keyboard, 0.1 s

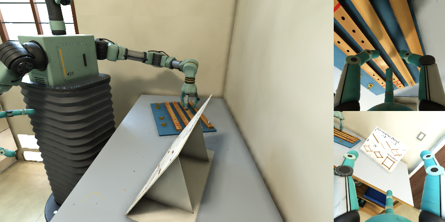R -435 257 468, 99 7 7, 7 4 -100, 142, tips 0 -82 147, 71 41 147, -71 41 147. L 138 435 1058, 0 100 0, 98 0 18, 52, tips 0 34 147, 29 -17 147, -29 -17 147. Base. Camera 500, 1 41 91, 100 -1 0

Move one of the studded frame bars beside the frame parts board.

L> f8 x1
